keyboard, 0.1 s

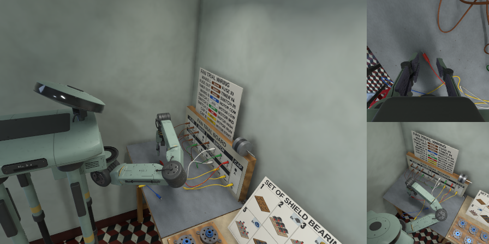R -78 779 1082, -1 99 12, 100 0 5, 41. Base. Camera 867, 3 46 89, 100 -7 0

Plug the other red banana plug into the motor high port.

> f3 s4 q1
